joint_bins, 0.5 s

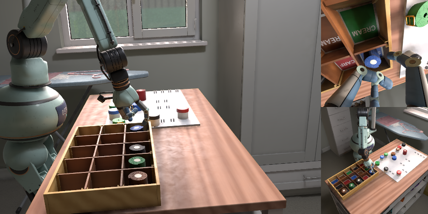R joints 39 39 110 37 31 -117, 405 -252 79, 18 18 -97, 67 69 26, 58, tips 0 28 102, 35 21 146, -36 21 146. Torso joints 314. Base. Camera 442 -1333 475, 6 95 -30, 100 -8 -4

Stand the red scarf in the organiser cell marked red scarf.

84 105 163 142 110 135 104 128 128 128 128 128 128 128 128 128 128 128 128 128
